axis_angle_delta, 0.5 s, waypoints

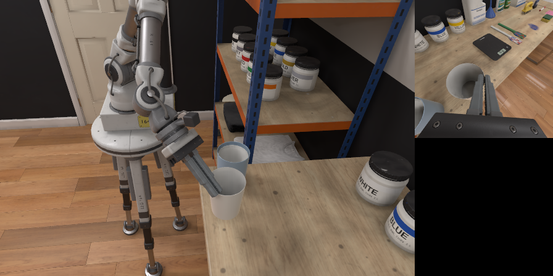R 565 257 184, 52 55 -66, 69 -73 -6, 3. Camera 975 189 651, -78 9 -61, 11 99 2

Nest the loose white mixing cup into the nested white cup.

position: -9.9 3.7 8.2; rotation: 0.00 0.05 1.00 11.3; gripper: 0.0
